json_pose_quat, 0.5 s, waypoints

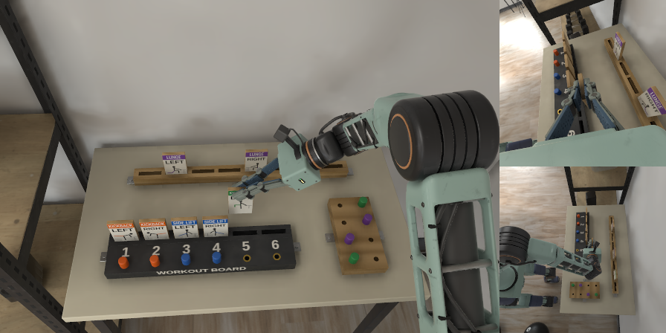R 528 229 972, 1 77 -64, 100 -2 -1, 9. Base. Camera 8 281 1757, 60 -8 -80, -8 -100 3
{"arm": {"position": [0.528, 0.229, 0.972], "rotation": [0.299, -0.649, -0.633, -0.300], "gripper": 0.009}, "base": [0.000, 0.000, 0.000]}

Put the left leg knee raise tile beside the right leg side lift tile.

{"arm": {"position": [0.486, 0.220, 0.949], "rotation": [0.297, -0.646, -0.636, -0.298], "gripper": 0.000}}
